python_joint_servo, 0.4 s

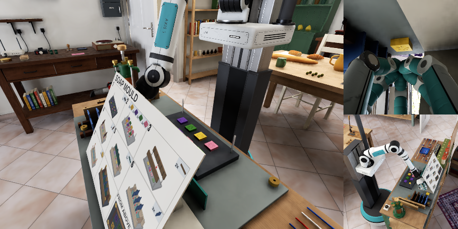R joints -21 63 95 -112 32 111, 713 113 78, 65 -29 -71, 76 35 55, 6, tips 0 -13 144, 8 -4 143, 6 8 144, -6 8 144, -8 -4 143. Torso joints 781. Base. Camera 782 674 441, -43 -74 -52, -86 50 0
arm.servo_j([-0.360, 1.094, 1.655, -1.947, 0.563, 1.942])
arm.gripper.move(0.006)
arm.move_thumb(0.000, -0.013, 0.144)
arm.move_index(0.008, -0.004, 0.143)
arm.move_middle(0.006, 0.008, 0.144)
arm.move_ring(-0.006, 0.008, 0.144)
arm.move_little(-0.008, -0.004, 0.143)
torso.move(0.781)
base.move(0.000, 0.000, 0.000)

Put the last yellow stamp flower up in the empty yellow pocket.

arm.servo_j([-0.371, 1.135, 1.634, -2.031, 0.636, 1.978])
arm.move_thumb(0.000, -0.015, 0.145)
arm.move_index(0.010, -0.003, 0.144)
arm.move_middle(0.006, 0.007, 0.144)
arm.move_ring(-0.005, 0.007, 0.145)
arm.move_little(-0.010, -0.003, 0.144)
